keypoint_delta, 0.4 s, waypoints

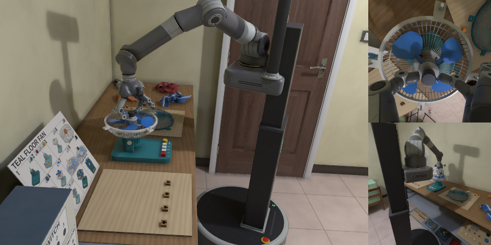R -212 607 1361, 4 100 5, 60 -6 80, 41, tips 0 -34 157, 30 119 162, 0 31 160, -30 119 162. Base. Camera 805, 2 42 91, 100 -6 0

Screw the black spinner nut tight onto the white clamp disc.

R504499500537500495437501507t500500500i500506494m500500501r500505496 B500500500
